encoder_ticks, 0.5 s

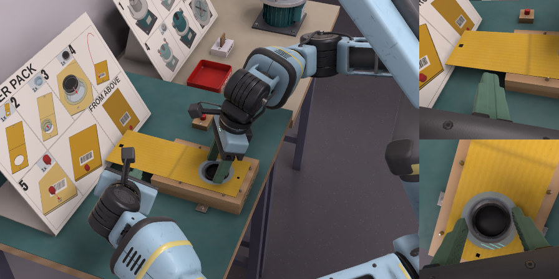R joints 105 10 -73 92 -116 93 45, 537 37 53, 25 16 -96, 52 -85 -1, 60. L joints 97 37 -63 70 119 -55 100, 675 143 78, 26 -84 -48, -94 -12 -30, 0. Torso joints 373. Base. Camera 247 828 920, 26 -68 -68, -93 -36 0
3243,2163,1223,3095,727,3101,2556,60,3154,2473,1328,2841,3397,1420,3189,0,373,0,0,2048

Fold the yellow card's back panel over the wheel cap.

3241,2164,1223,3094,727,3098,2555,60,3202,2438,1279,2765,3404,1394,3399,0,372,0,0,2048
